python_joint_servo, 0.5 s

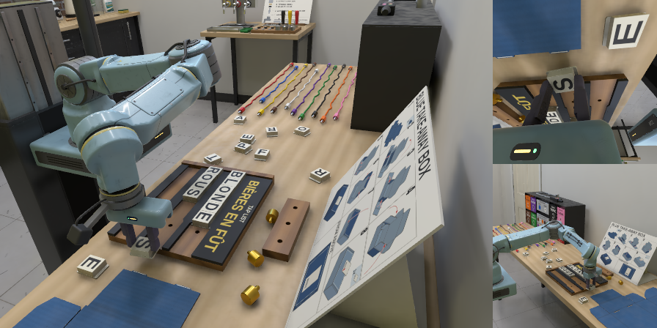R joints 1 79 -83 92 49 99 140, 485 -370 50, 1 0 -100, -99 -13 -1, 35. Torso joints 511. Base. Camera 868 -736 473, -34 80 -49, 93 38 -4
arm.servo_j([0.021, 1.375, -1.444, 1.612, 0.853, 1.729, 2.446])
arm.gripper.move(0.035)
torso.move(0.511)
base.move(0.000, 0.000, 0.000)

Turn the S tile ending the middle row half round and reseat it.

arm.servo_j([0.022, 1.393, -1.464, 1.611, 0.860, 1.755, 2.545])
arm.gripper.move(0.000)
